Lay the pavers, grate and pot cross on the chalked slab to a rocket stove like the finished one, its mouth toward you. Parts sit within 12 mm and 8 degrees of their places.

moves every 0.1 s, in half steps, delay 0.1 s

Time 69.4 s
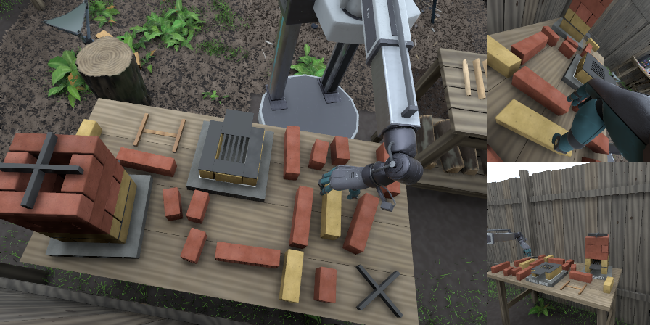C564 R582711324505600499403505522069t515505622i521589623m504589623r487590620l472590604e607656348

R519552485500492506500
R506538495
R500520500500500500500
hold
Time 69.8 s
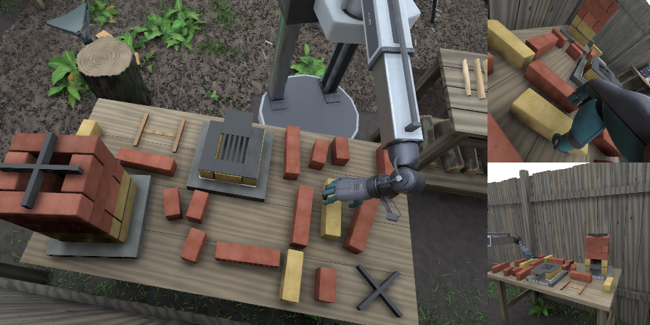C564 R586721321500600500401500517069t515505622i521589623m504589623r487590620l472590604e615667345

hold
R498500499
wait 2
R498502499
hold
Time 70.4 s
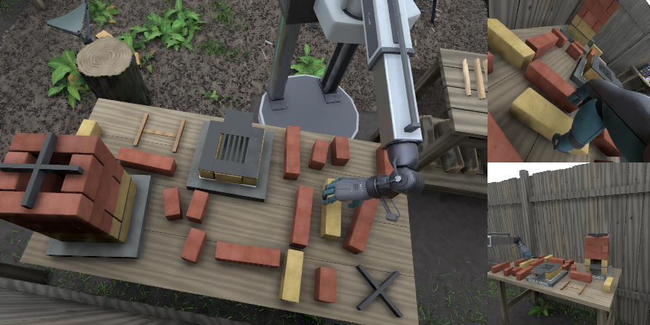C564 R586721321500600500401500517069t515505622i521589623m504589623r487590620l472590604e615667345

hold
hold
R499522502t500504500i500497500m500497500r500497500l500497501
R498544501t500506500i500495500m500495500r500495500l500496501
R498550499i500495500m500495500l500496501
